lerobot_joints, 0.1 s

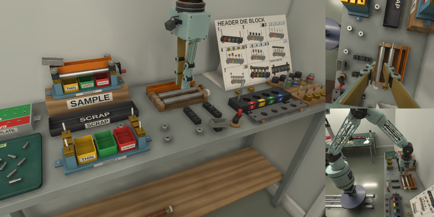R joints 11 46 90 1 45 77, 868 -165 106, -1 1 -100, 100 2 -1, 27. Torso joints 147. Base. Camera 235 219 472, 75 -36 -56, -42 -91 3
{"j1.pos": 11.3, "j2.pos": 45.5, "j3.pos": 90.0, "j4.pos": 0.8, "j5.pos": 44.9, "j6.pos": 76.8, "grip.pos": 16, "t1.pos": 147.4, "forward.pos": 0.0, "left.pos": 0.0, "turn_left.pos": 0.0}

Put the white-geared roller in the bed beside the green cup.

{"j1.pos": 11.4, "j2.pos": 45.8, "j3.pos": 89.6, "j4.pos": 0.0, "j5.pos": 44.8, "j6.pos": 78.5, "grip.pos": 16, "t1.pos": 147.4, "forward.pos": -0.1, "left.pos": -0.1, "turn_left.pos": 0.0}
